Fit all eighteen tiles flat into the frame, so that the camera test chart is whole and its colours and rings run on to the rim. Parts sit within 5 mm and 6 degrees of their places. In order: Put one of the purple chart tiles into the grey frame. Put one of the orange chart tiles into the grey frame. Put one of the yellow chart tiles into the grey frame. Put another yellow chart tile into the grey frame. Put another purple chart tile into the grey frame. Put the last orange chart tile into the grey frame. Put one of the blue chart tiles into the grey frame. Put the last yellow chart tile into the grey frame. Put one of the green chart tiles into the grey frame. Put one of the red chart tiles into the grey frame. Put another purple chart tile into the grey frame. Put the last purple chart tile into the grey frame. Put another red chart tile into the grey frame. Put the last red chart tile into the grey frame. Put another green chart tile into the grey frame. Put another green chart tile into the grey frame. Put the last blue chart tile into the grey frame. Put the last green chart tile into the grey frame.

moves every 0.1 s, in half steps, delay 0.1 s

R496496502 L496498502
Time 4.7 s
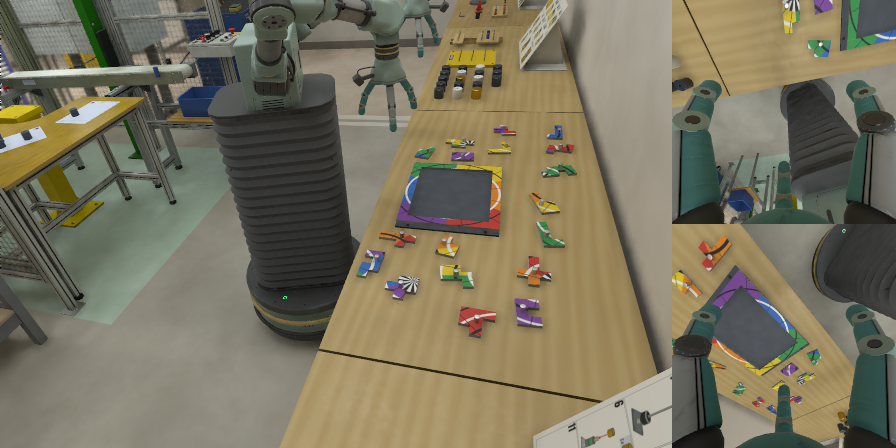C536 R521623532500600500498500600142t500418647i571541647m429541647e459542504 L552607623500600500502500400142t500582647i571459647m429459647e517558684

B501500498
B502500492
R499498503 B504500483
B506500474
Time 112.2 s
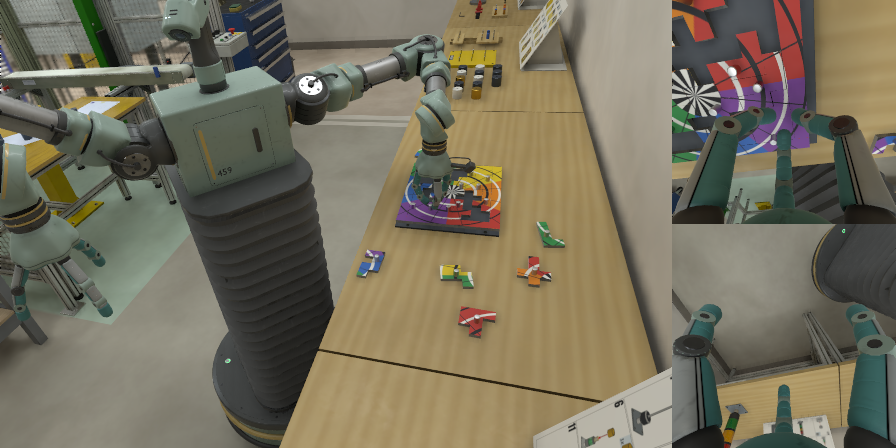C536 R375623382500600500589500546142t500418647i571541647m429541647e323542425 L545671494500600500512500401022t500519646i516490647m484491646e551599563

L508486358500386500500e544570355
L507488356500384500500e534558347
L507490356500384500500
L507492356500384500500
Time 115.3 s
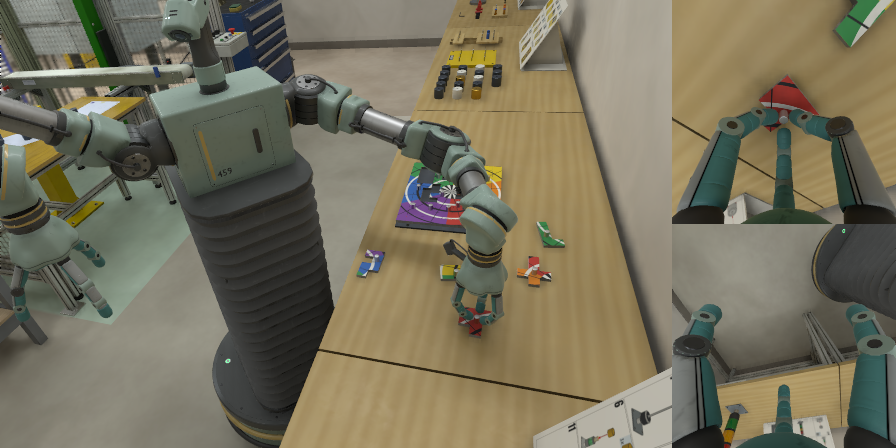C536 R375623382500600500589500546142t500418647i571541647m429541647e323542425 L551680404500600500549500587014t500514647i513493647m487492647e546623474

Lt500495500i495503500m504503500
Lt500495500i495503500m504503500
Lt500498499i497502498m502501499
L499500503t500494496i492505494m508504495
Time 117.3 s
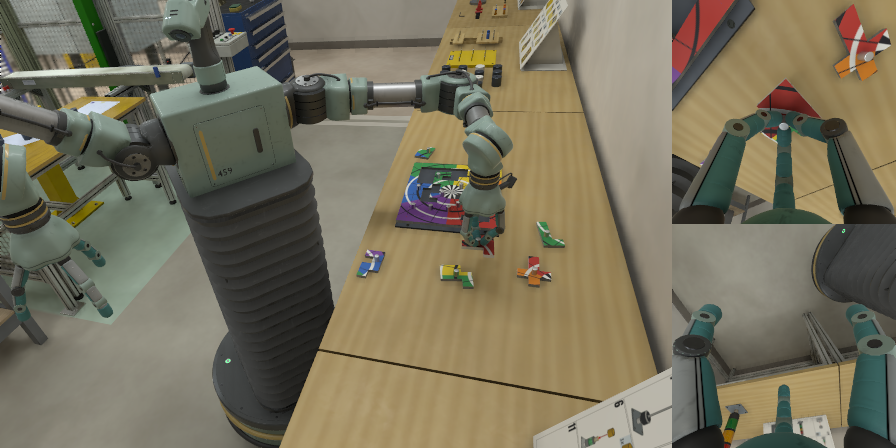C536 R375623382500600500589500546142t500418647i571541647m429541647e323542425 L563668454500600500580499439007t500511646i509495647m489494646e561607525

L528504629501626502500
L528506629501624502500
L530508628501624502500
L527508623500618500500
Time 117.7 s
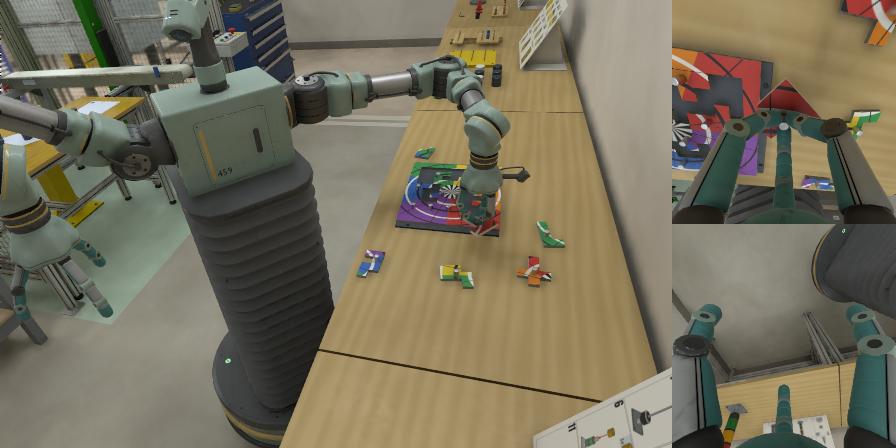C536 R375623382500600500589500546142t500418647i571541647m429541647e323542425 L568669473500600500528500404007t500511646i509495647m489494646e559605540

L525510613500610500500
L518508591500590500500
L514506569500568500500
L509510540500542500500
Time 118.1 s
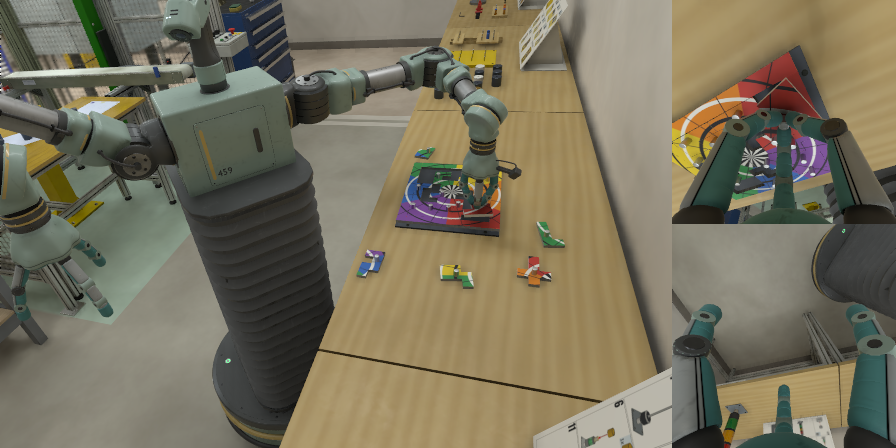C536 R375622382500600500589500546142t500418647i571541647m429541647e323542425 L572671492499600500464500407007t500511646i509495647m489494646e553603559

L504518522500524500500
L500528509
L500530504
L498522501
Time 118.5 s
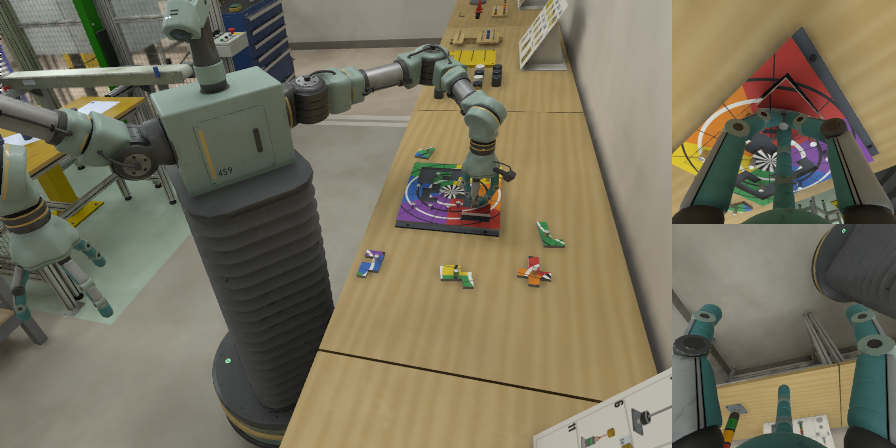C536 R375623382500600500589500546142t500418647i571541647m429541647e323542425 L573675495499600500454500411007t500511646i509495647m489494646e552603561

hold
L498500501499500498500
hold
hold
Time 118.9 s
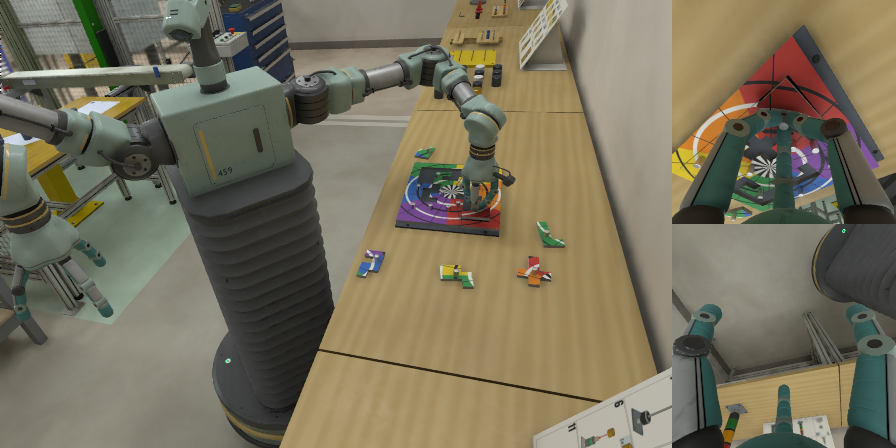C536 R375623382500600500589500546142t500418647i571541647m429541647e323542425 L573677495500600500454500411007t500511646i509495647m489494646e552603561

hold
hold
hold
L496496500
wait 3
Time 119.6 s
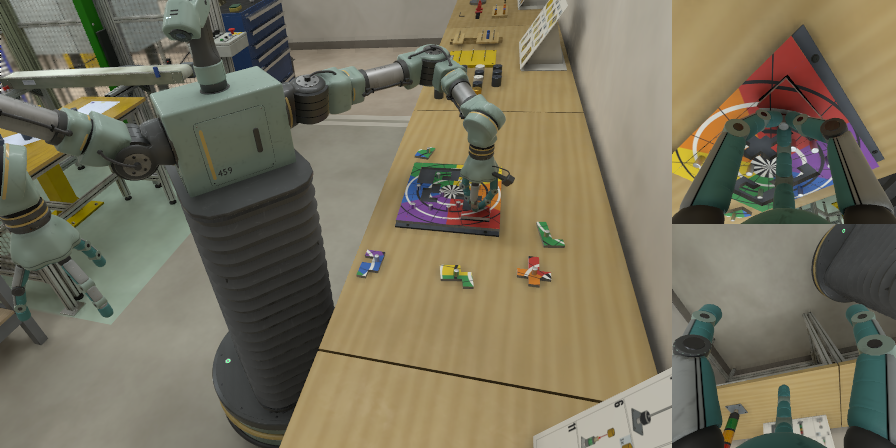C536 R375623382500600500589500546142t500418647i571541647m429541647e323542425 L573677495500600500454500411007t500511646i509495647m489494646e552603561

L500500500500504500500
L500504500500508500500
L500510500500508500500
L498512501
L498512501
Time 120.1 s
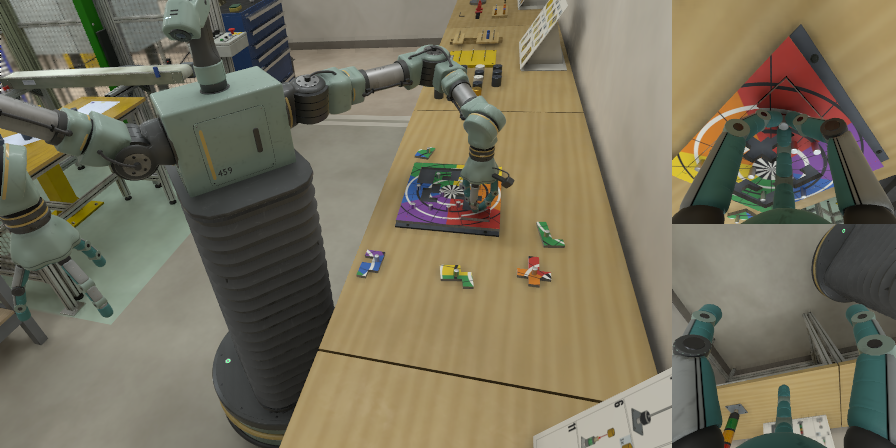C536 R375623382500600500589500546142t500418647i571541647m429541647e323542425 L573679495500600500451500413007t500511646i509495647m489494646e552604560

L498508501
L498504501
hold
hold
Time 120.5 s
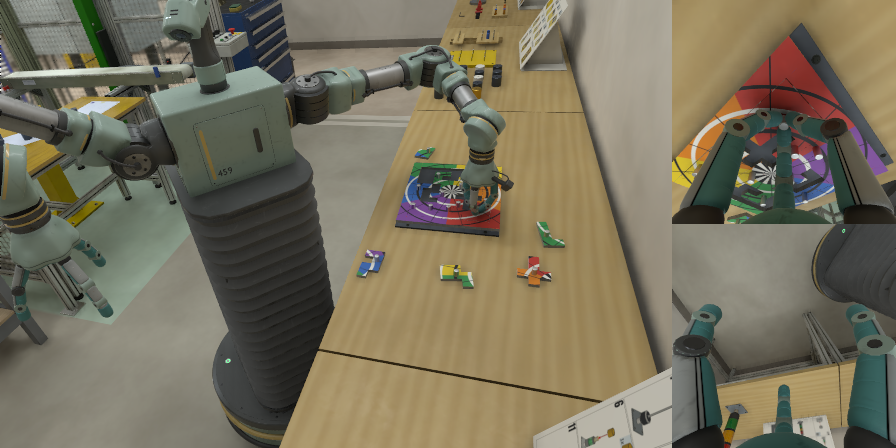C536 R375623382500600500589500546142t500418647i571541647m429541647e323542425 L573680495500600500451500413007t500511646i509495647m489494646e552604560

hold
L498498501t500495497i493504496m507504496
L498500501t500501500i499500500m501500500
Lt500502500i501499500m499499500
L498496501t500503500i502499500m498499500
L498482501t500503500i503498500m497498500
L499462498t500506500i506496500m495497500
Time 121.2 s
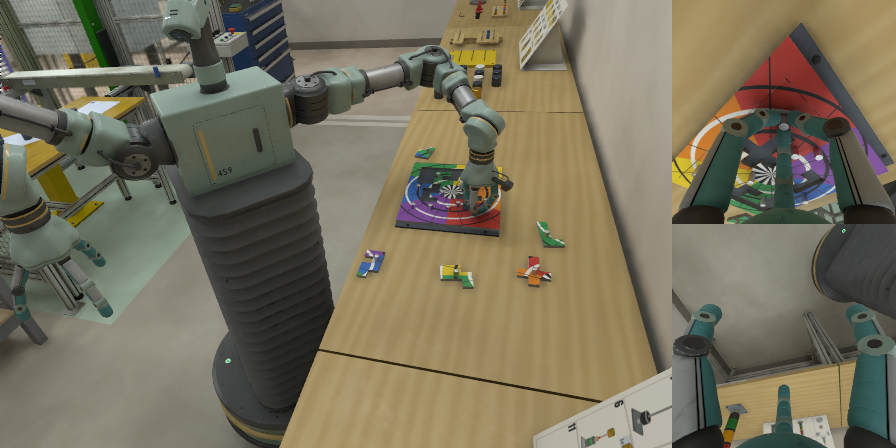C536 R375623382500600500589500546142t500418647i571541647m429541647e323542425 L573680495500600500451500413013t500514646i512493647m487493646e552604560

L504450485500504500500
L508448467500508500500i504498500m498499500
L517460436500516500500
L526472409500522500500
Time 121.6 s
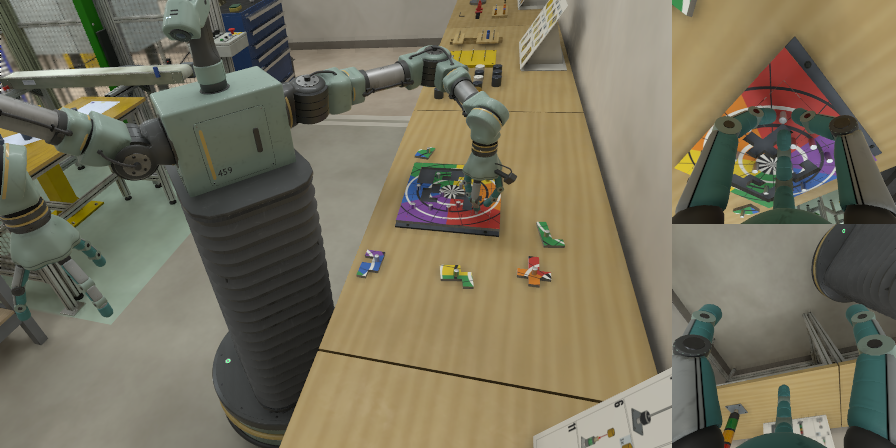C536 R375622382500600500589500546142t500418647i571541647m429541647e323542425 L575672490500600500447500415022t500519646i517490647m483490646e554604557

L533482386500528500500
L537488372500532500500e535508369
L538490365499534498500e529502361
L539494362499534498500
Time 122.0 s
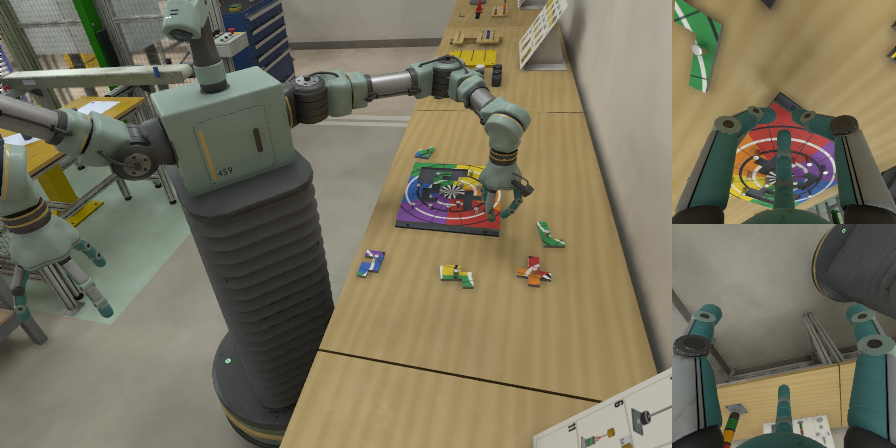C536 R375622382500600500589500546142t500418647i571541647m429541647e323542425 L581670469499600500433499426023t500519646i517490647m483491646e560605536

L537500363499532498500
L538504365499532498500
L533506377499530498500
L530510394499526498500
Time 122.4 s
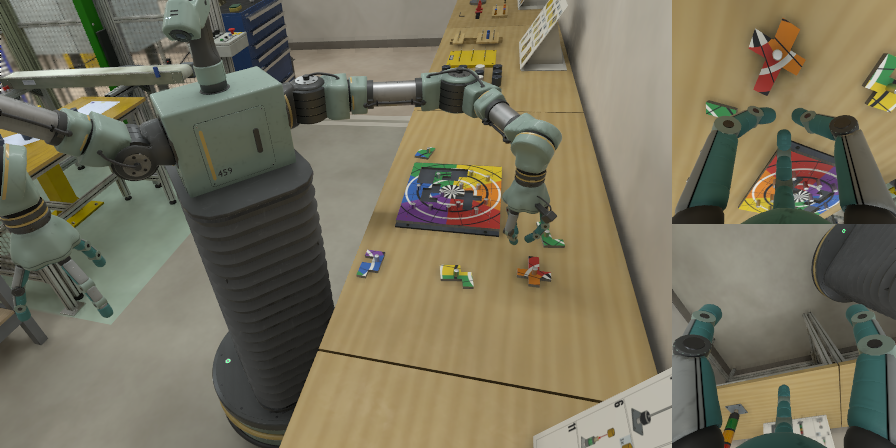C536 R375623382500600500589500546142t500418647i571541647m429541647e323542425 L588671446499600500420499440023t500519646i517490647m483491646e561606511

L520518423499520498500
L514524451499512498500
L506520477499506498500
L503510492
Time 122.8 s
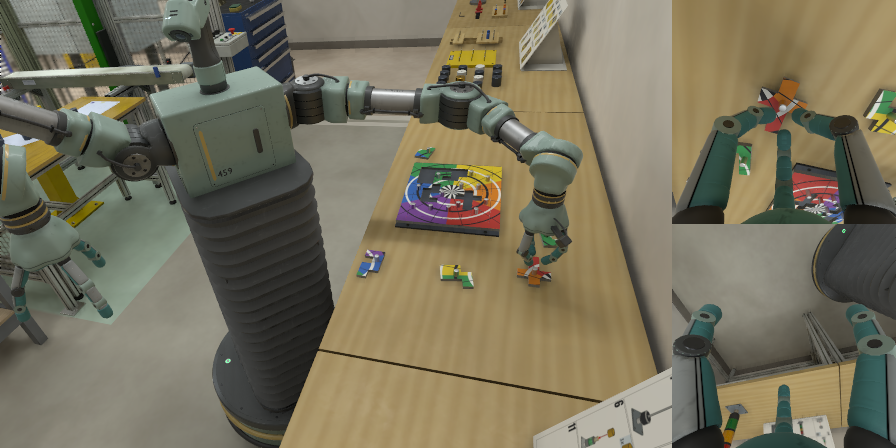C536 R375623382500600500589500546142t500418647i571541647m429541647e323542425 L590674436499600500415500447023t500519646i517490647m483491646e558607499

hold
hold
hold
L498512501
L498526501t500496500i496502500m503502500
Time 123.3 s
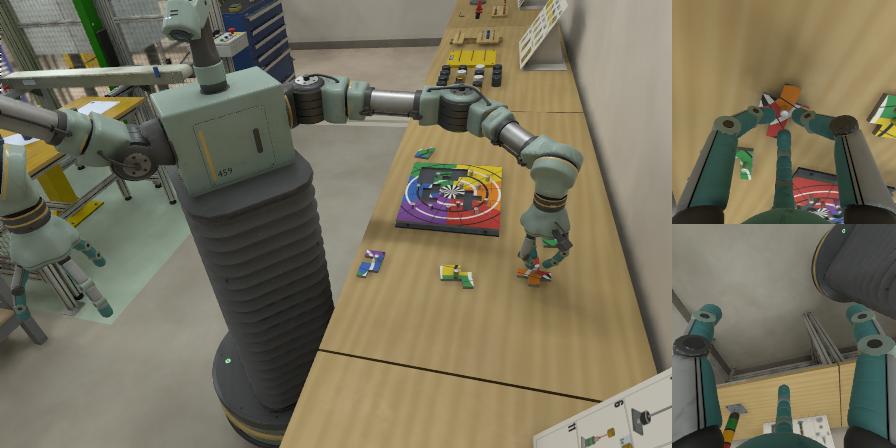C536 R375623382500600500589500546142t500418647i571541647m429541647e323542425 L591675435500600500415500447023t500519646i517490647m483491646e558608497

L496534502i495503500m504502500
L498530501t500496500i495503500m504502500
L498518501t500496500i495503499m504502500
Lt500496500i495503499m504502500
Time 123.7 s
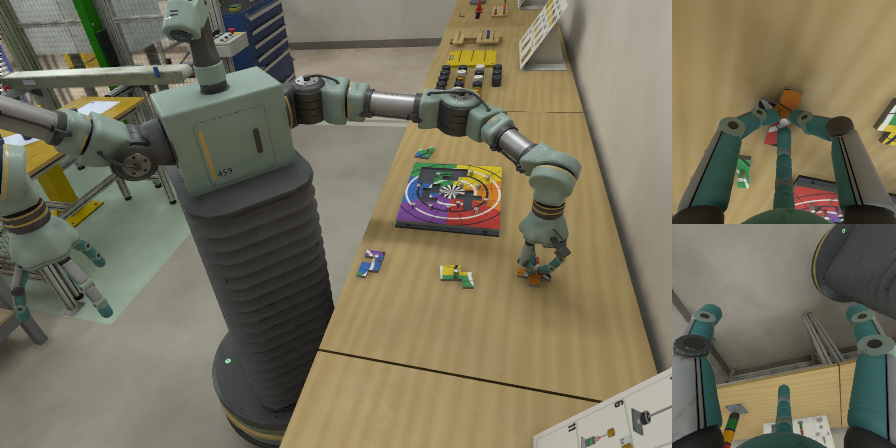C536 R375623382500600500589500546142t500418647i571541647m429541647e323542425 L591681435500600500415500447014t500515646i512493647m487492647e557611496

Lt500496500i495503500m504502500
Lt500499499i498501499m502501499
Lt500495497i493504495m507504495
L497496504t500491495i488507492m512507492
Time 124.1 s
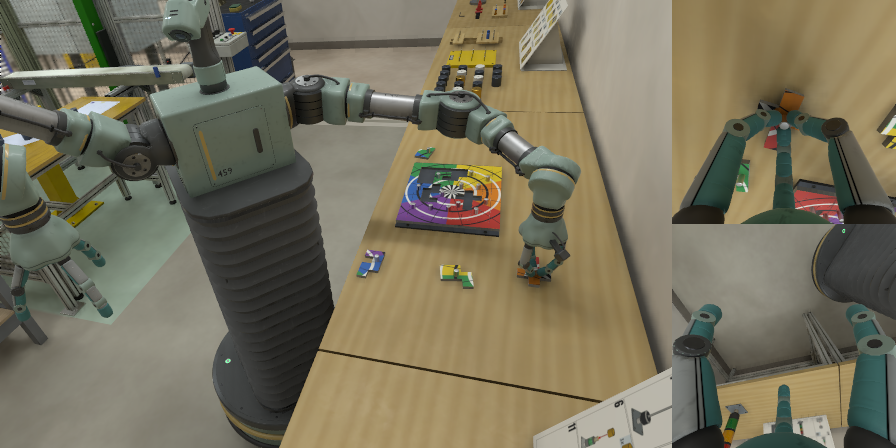C536 R375623382500600500589500546142t500418647i571541647m429541647e323542425 L591682435500600500415500447009t500513647i510494647m489493647e557611496

L499484503t500490495i487507492m513508492
L498470505500498500500
L496450515500486500500
L491440531500468500500
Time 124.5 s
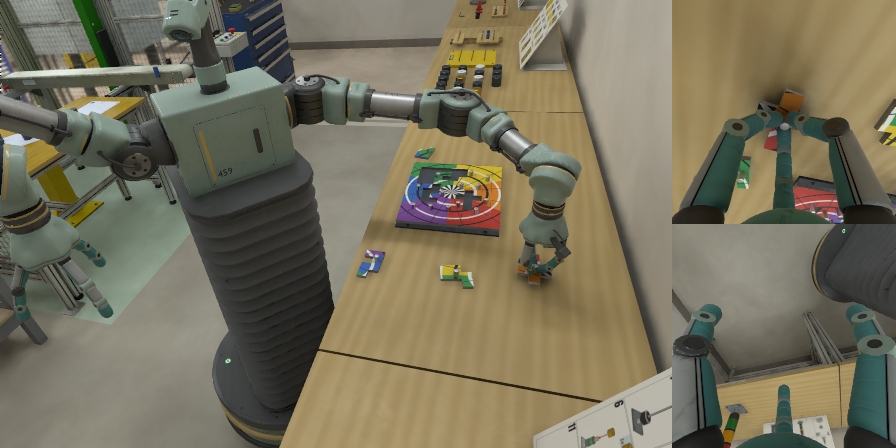C536 R375623382500600500589500546142t500418647i571541647m429541647e323542425 L591679435500600500415500447007t500512646i509495646m490494646e558611497

L485442555500440500500
L481456574500416500500
L477470594500396500500
L476480604500382500500
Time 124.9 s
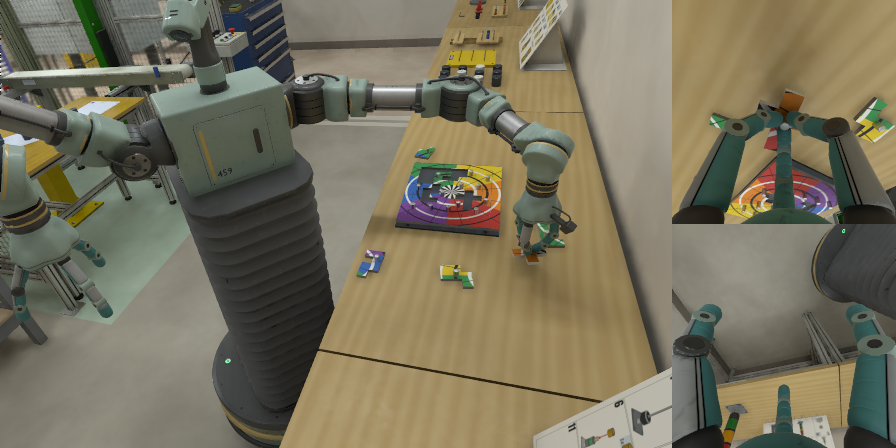C536 R375623382500600500589500546142t500418647i571541647m429541647e323542425 L589671444500600500439500421007t500512646i509495646m490494646e560606507

L475486611500376500500
L473488612501372502500
L473490612501372502500
L473492612501372502500
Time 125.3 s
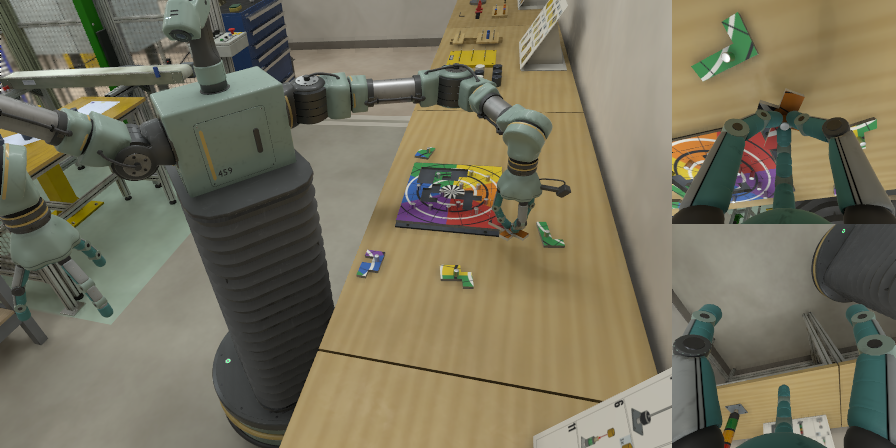C536 R375623382500600500589500546142t500418647i571541647m429541647e323542425 L585669462500600500506500400007t500512646i509495646m490494646e561606527

L473496612500372500500
L473498612500372500500
L472500610500372500500
L472502610501372502500
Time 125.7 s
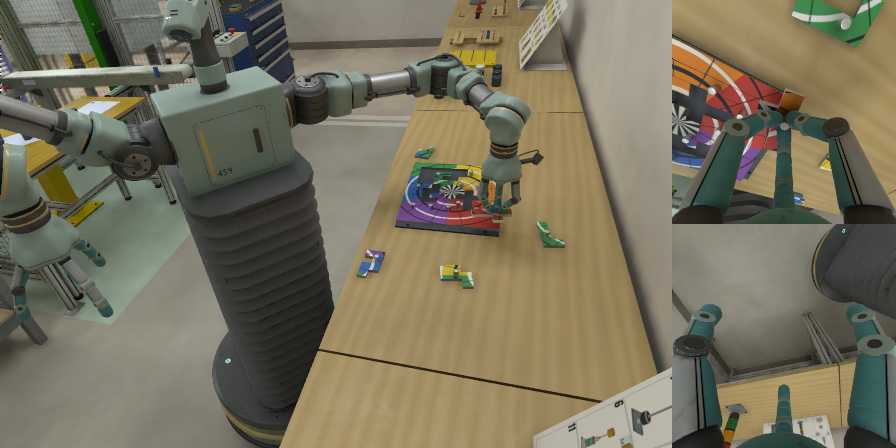C536 R375623382500600500589500546142t500418647i571541647m429541647e323542425 L580669483501600500579499438007t500512646i509495646m490494646e556605550

L474504609501372502500
L475506611501372502500
L475508606500378500500
L475508597500388500500e453482581
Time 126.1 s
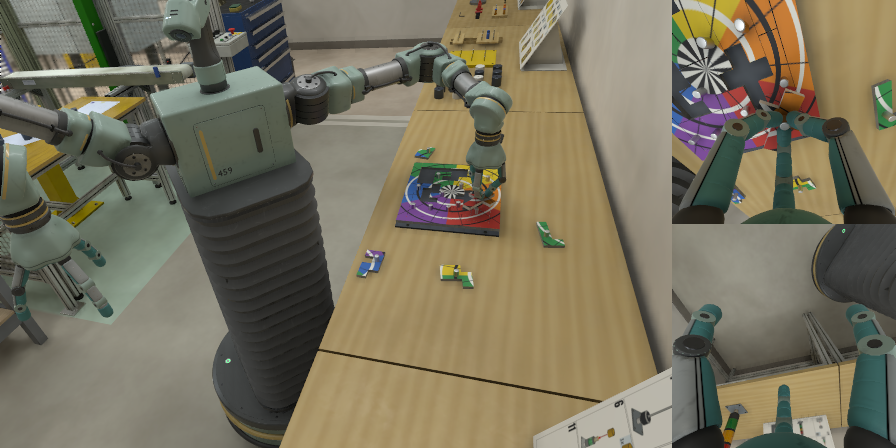C536 R375623382500600500589500546142t500418647i571541647m429541647e323542425 L576670502500600500600500508007t500512646i509495646m490494646e549600566

L479506580500408500500e461494562
L485506559500432500500e471498541
L491512536500458500500
L494520519500478500500
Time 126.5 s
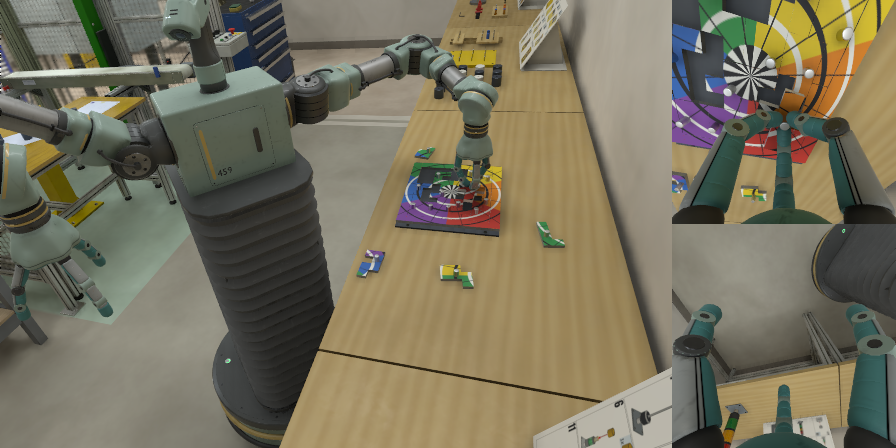C536 R375622382500600500589500546142t500418647i571541647m429541647e323542425 L573672513500600500586500551007t500512646i509495646m490494646e543599576

L497528508500490500500
L497530504
L498522501
hold
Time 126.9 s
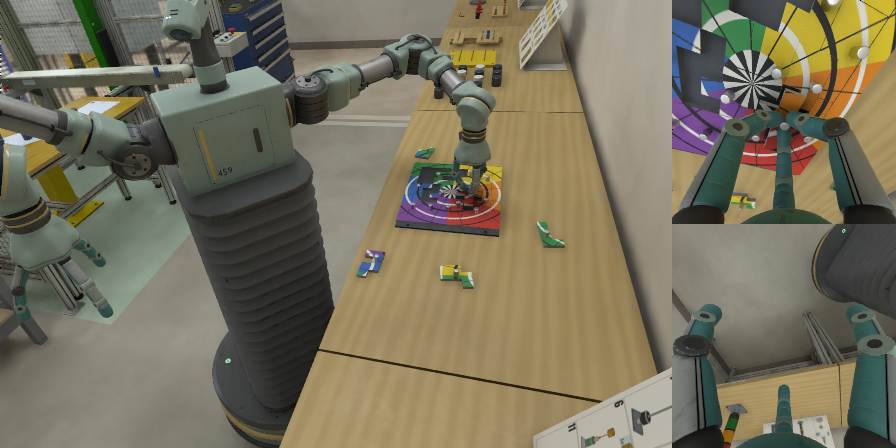C536 R375623382500600500589500546142t500418647i571541647m429541647e323542425 L573676514500600500584500555007t500512646i509495646m490494646e543599576

hold
hold
L496500502
L495504503
L495508503
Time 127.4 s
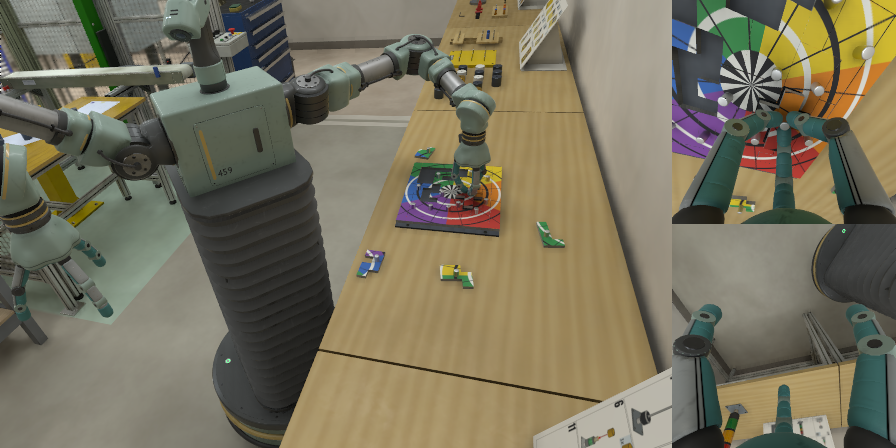C536 R375623382500600500589500546142t500418647i571541647m429541647e323542425 L573678514500600500584500555007t500512646i509495646m490494646e543599575

L496512502
L496512502
L498508501500502500500
L498504501t500490495i489508493m512507493
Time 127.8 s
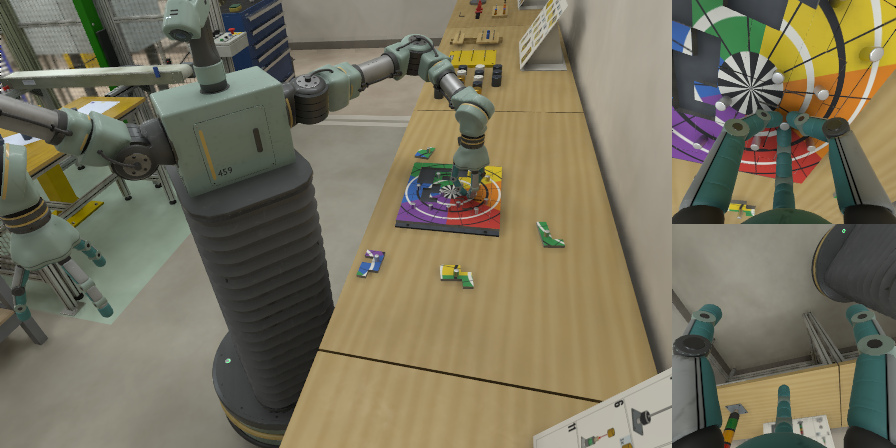C536 R375623382500600500589500546142t500418647i571541647m429541647e323542425 L572680514500600500584500554007t500512646i509495646m490494646e544600575

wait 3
Lt500493496i491505495m509506495
L498498501t500498499i497502499m503502499
Lt500501500i501500500m499500500
L498496501t500502500i502499500m498499500
L498480501t500503500i503498500m497498500
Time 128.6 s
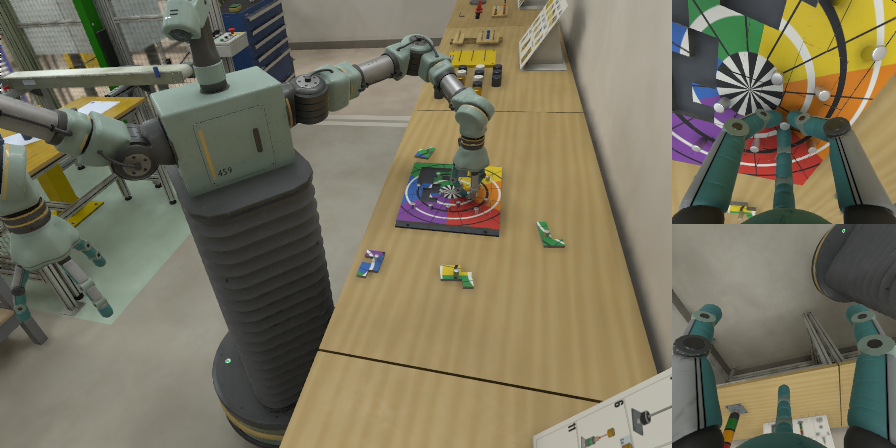C536 R375623382500600500589500546142t500418647i571541647m429541647e323542425 L572680514500600500584500554010t500513646i510495646m488494646e544600575

L499464498t500504500i504498500m497498500
L507450488500498500500t500504500i505497500m497498500
L520450472m497498500
L540460449500496500500t500502500
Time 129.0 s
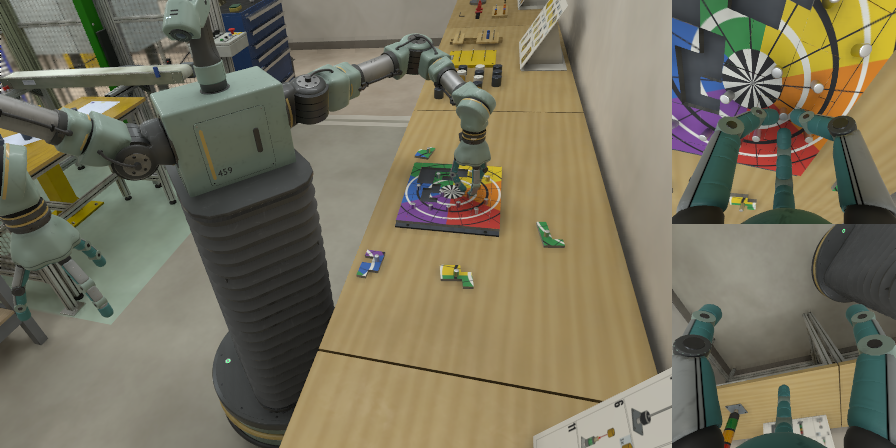C536 R375623382500600500589500546142t500418647i571541647m429541647e323542425 L573675513500600500584500554018t500518646i515492646m485492646e543599575

L556472428500494500500
L569482410500492500500i501499500
L576488397500490500500
L581492393499490498500
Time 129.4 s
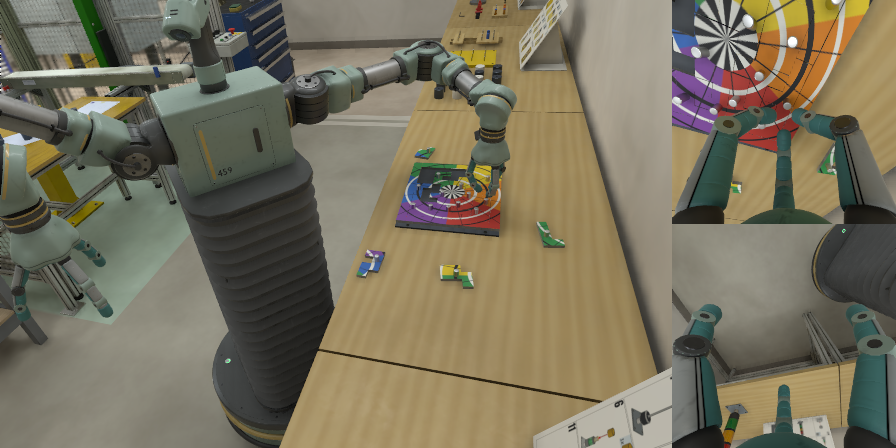C536 R375623382500600500589500546142t500418647i571541647m429541647e323542425 L583671501500600500582500557022t500519646i516491646m484491646e550601565

L582496390499490498500
L583500392499492498500
L581502393499492498500e532520357
L574506401499492498500e521512362
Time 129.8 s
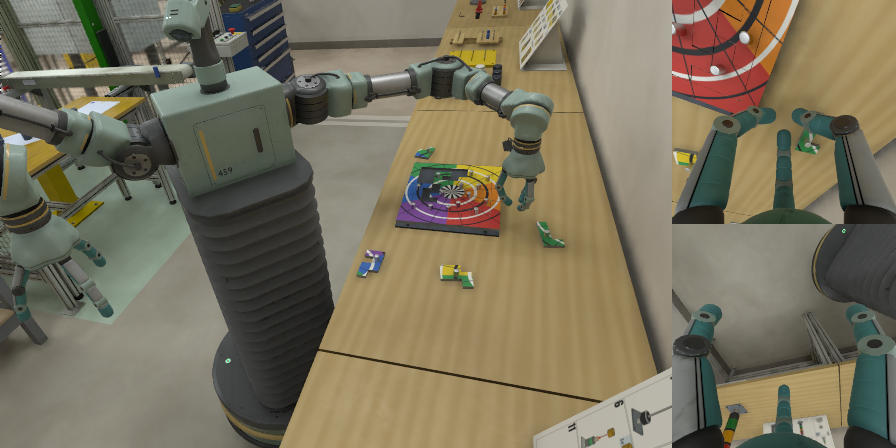C536 R375623382500600500589500546142t500418647i571541647m429541647e323542425 L597671482499600500579501562022t500519646i517490646m484490646e558606544

L563508415501492497500
L548516438
L530522461501496497500
L515520481
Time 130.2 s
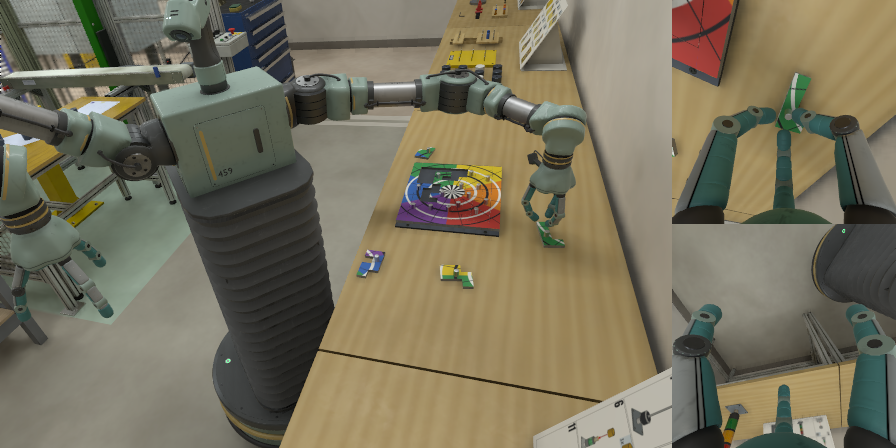C536 R375623382500600500589500546142t500418647i571541647m429541647e323542425 L608674468499600500576500565023t500519646i517490646m484490646e561609520

hold
hold
hold
hold
L498512501
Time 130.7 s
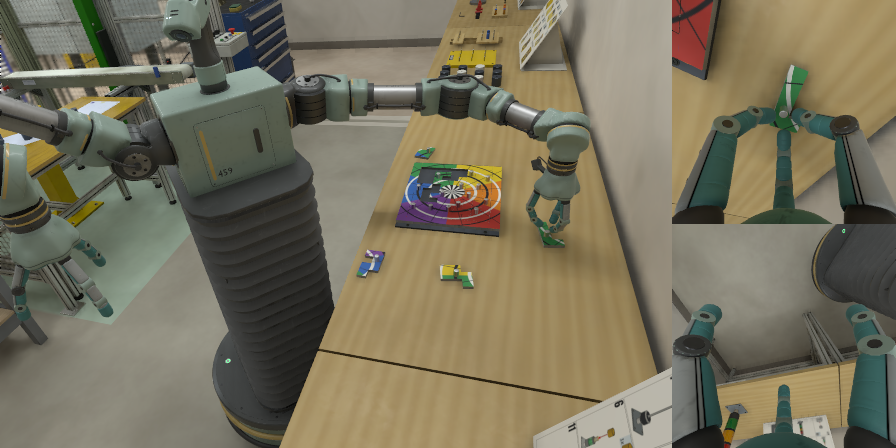C536 R375622382500600500589500546142t500418647i571541647m429541647e323542425 L609675467500600500576500565023t500519646i517490646m484490646e561610518

L496526500t500497500i497502500m503502500
L496534500t500496500i496502500m504502500
L496530500
L498518501t500496500i496502500m504502500
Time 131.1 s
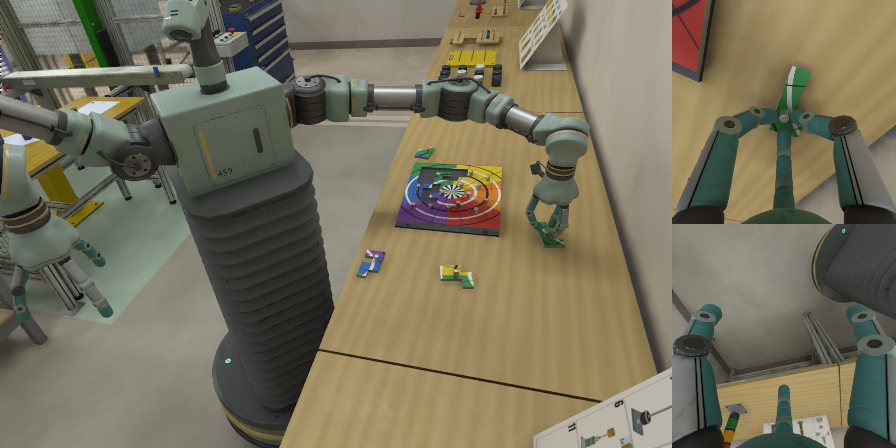C536 R375623382500600500589500546142t500418647i571541647m429541647e323542425 L609679466500600500576500565018t500517646i515492646m485492646e561612517

Lt500496500i496502500m504502500
Lt500496500i496502500m504502500
Lt500496500i496502500m504502500
Lt500499500i497502499m502502499
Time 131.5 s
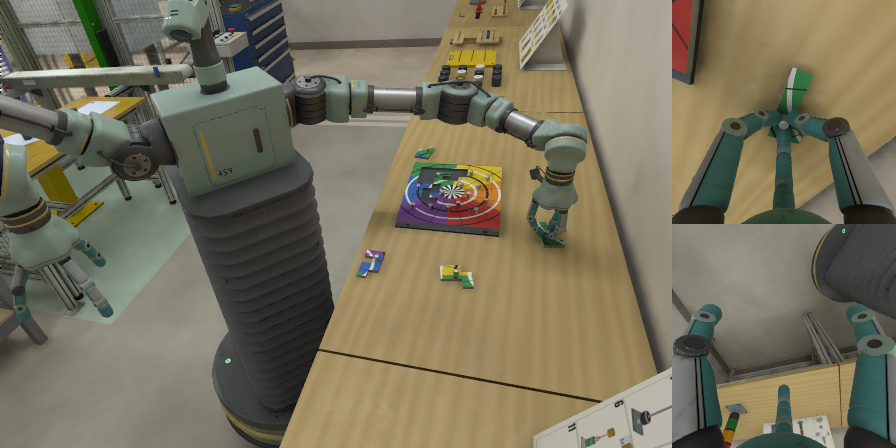C536 R375623382500600500589500546142t500418647i571541647m429541647e323542425 L609682466500600500576500565009t500512647i511493647m490494647e560613517

L496494502t500495497i492505495m507504495
L496484502t500491495i488507492m512507492
L496470504500502500500t500490494i487508491m513507491
L490452516500508500500m512507493
L479440535500518500500i488507493
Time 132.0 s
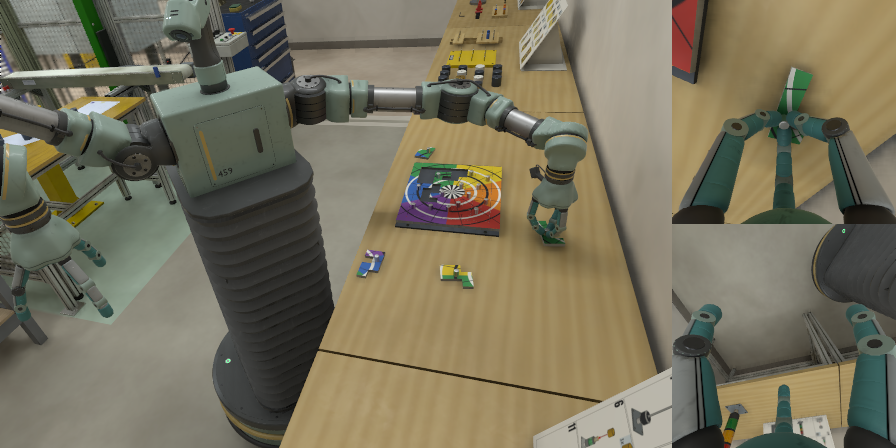C536 R375623382500600500589500546142t500418647i571541647m429541647e323542425 L609679467500600500576500565007t500512646i510494646m491495646e561611519

L462442563500532500500
L447452587498544501500
L434468606498556501500
L429478618500564500500
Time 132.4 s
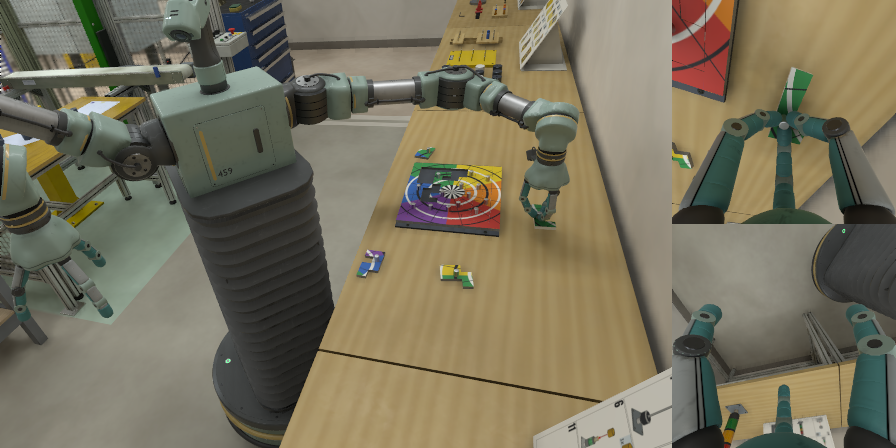C536 R375623382500600500589500546142t500418647i571541647m429541647e323542425 L604671475500600500585500553007t500512646i510494646m490495646e560607531

L424484625500568500500
L422488626501568502500
L422490626501568502500
L422492626501568502500
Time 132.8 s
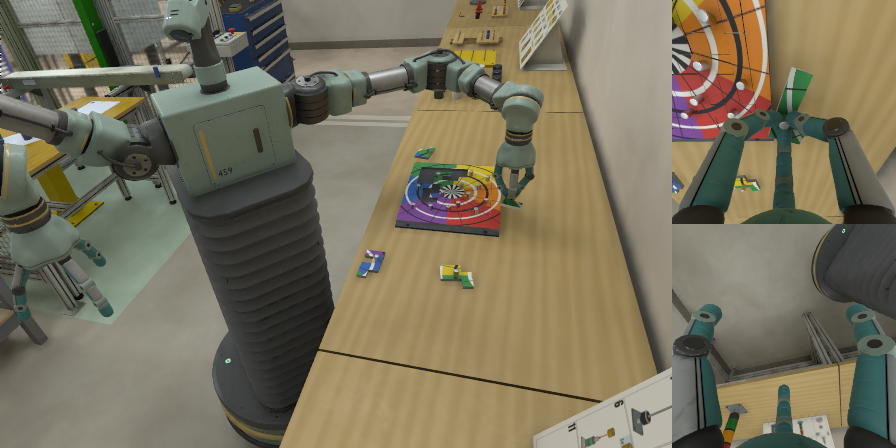C536 R375623382500600500589500546142t500418647i571541647m429541647e323542425 L592669495501600500599499517007t500512646i510494646m490495646e554604555

L423494628501568502500e429474618
L423498628501568502500e420474613
L423502628500568500500e414476605
L424504625500570500500e407476600
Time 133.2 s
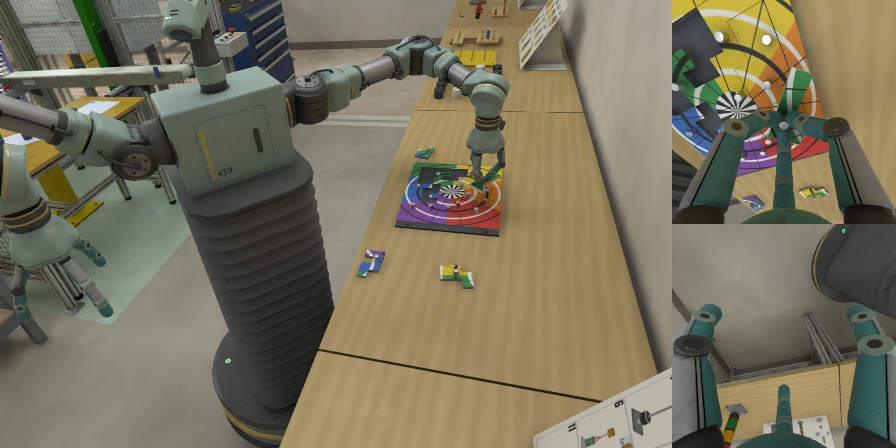C536 R375623382500600500589500546142t500418647i571541647m429541647e323542425 L578668519500600500596500472007t500512646i510494646m490495646e539598581

L422506626500570500500
L424508625501568502500
L426508621501564502500
L433508612501560502500e401470560
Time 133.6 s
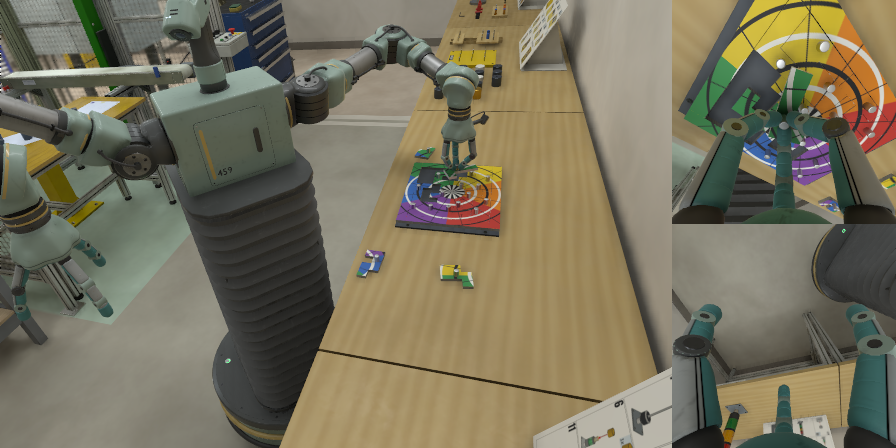C536 R375623382500600500589500546142t500418647i571541647m429541647e323542424 L565670541501600500577500437007t500512646i510494646m490495646e521592596

L444506590500550500500
L460508567500536500500
L473524540500522500500
L487540522501512502500
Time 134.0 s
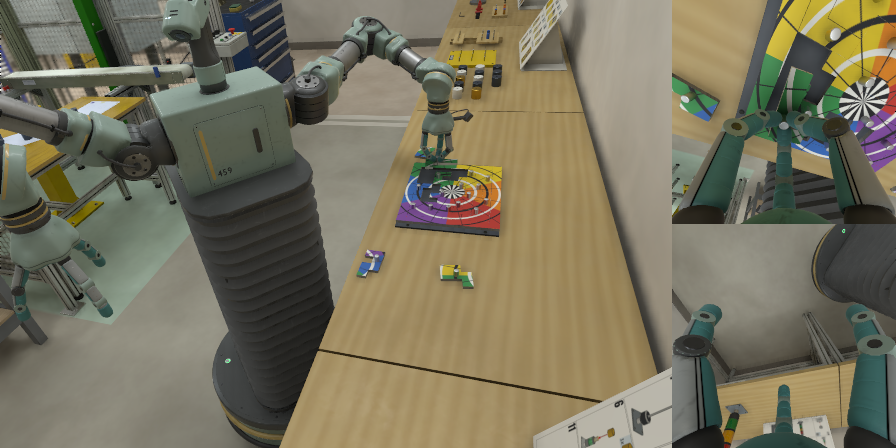C536 R375623382500600500589500546142t500418647i571541647m429541647e323542425 L557671554500600500558500419007t500512646i510494646m490495646e510590602

L494538510
Li489508493m512506493
hold
L498498501499500498500
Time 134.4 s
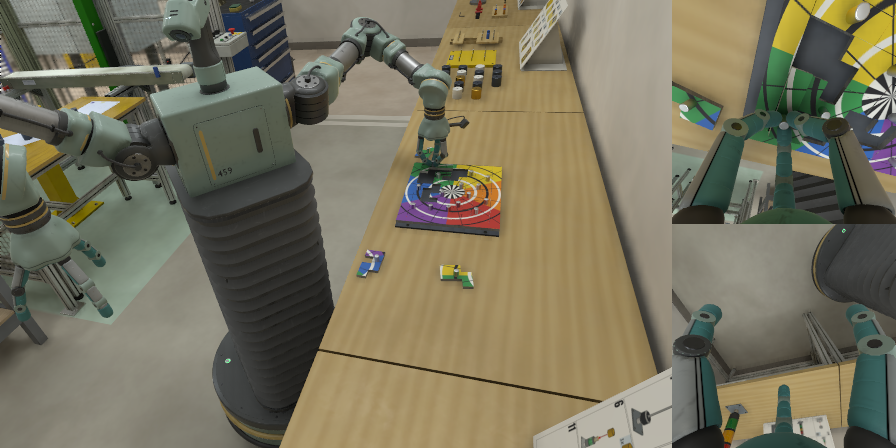C536 R375623382500600500589500546142t500418647i571541647m429541647e323542424 L555677557499600500554501416007t500512646i510494646m490495646e509591603

hold
hold
hold
L498500501
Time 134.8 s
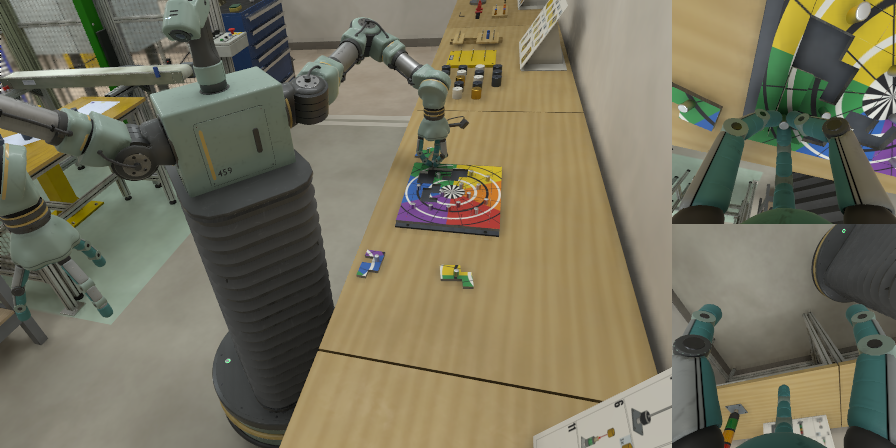C536 R375623382500600500589500546142t500418647i571541647m429541647e323542425 L555677557500600500554500416007t500512646i510495646m491495646e509591603

L496504502500502500500
L496510502
L496514502
L497514504
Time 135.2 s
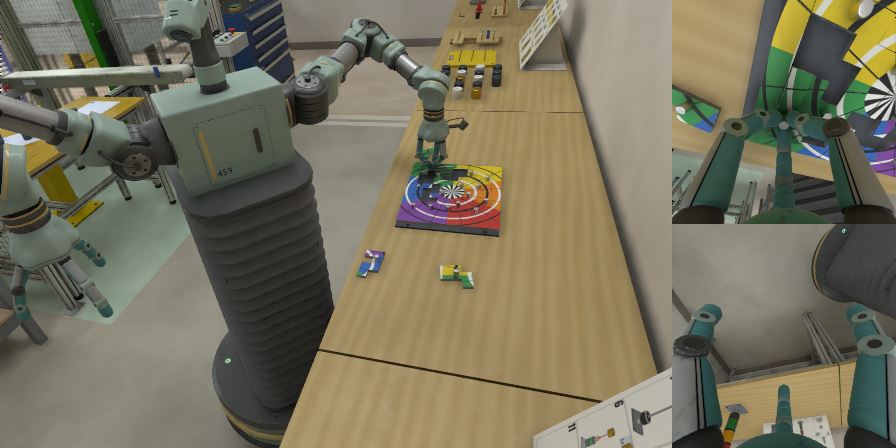C536 R375623382500600500589500546142t500418647i571541647m429541647e323542425 L555679557500600500553500415007t500512646i510494646m491495646e509592603

L497510504
L496504502
hold
hold
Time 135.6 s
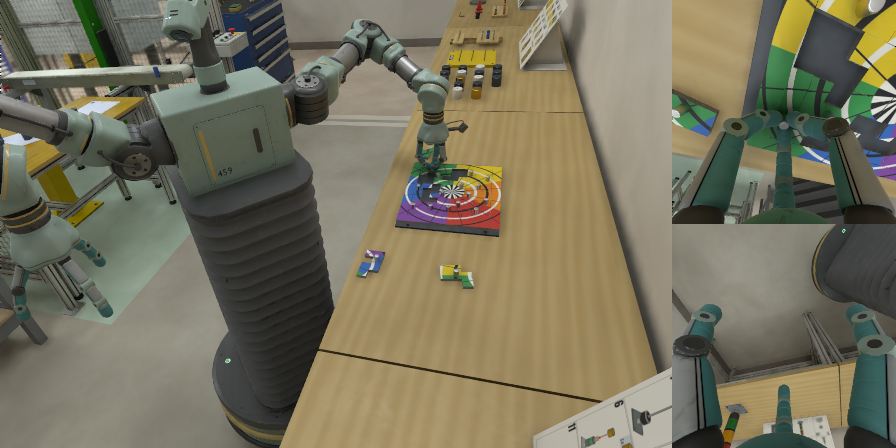C536 R375623382500600500589500546142t500418647i571541647m429541647e323542425 L554680557500600500553500415007t500512646i510495646m491495646e509592603

hold
L498498501t500493496i491506494m509505495
L498500501t500498499i497502499m503502499
Lt500501500i501500500m499500500
L498496501t500502500i502499500m498499500
L498480501t500503500i503498500m497498500e493498504
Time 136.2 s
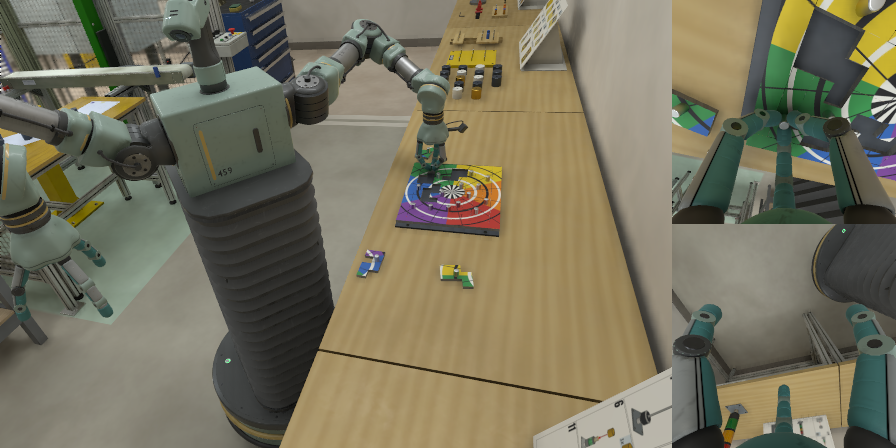C536 R375623382500600500589500546142t500418647i571541647m429541647e323542425 L554681557500600500553500415009t500513646i511494646m490494646e509592603

L499464503500498500500t500504500i503498500m496498500
L499452512500484500500t500504500i504497500m496497500
L499452525500468500500m496498500
L503462546500440500500
